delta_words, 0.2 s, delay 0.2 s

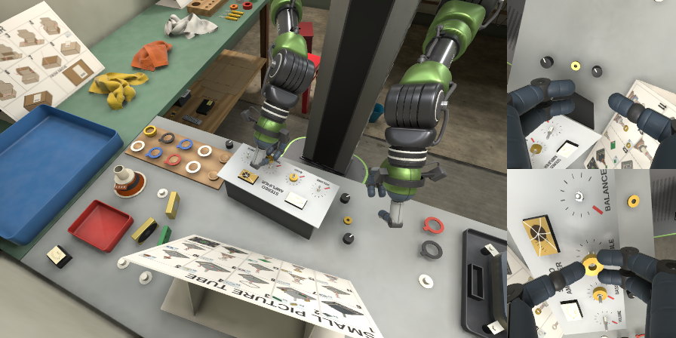R 21 557 426, 0 100 0, 60 0 80, 11, tips 0 -15 128, 12 14 131, -12 13 130. L 256 538 279, 0 100 0, -3 0 -100, 34, tips 0 26 129, 12 -25 130, -12 -25 131. Base. Camera 703, -3 81 58, 100 4 0

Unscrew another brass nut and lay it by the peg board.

R left 48 up 7 away 66 cw 31 close 11t500505498i500493496m500496498 L left 70 down 4 away 43 cw 10 open 1t500501499i500501500m500500500 B500500500
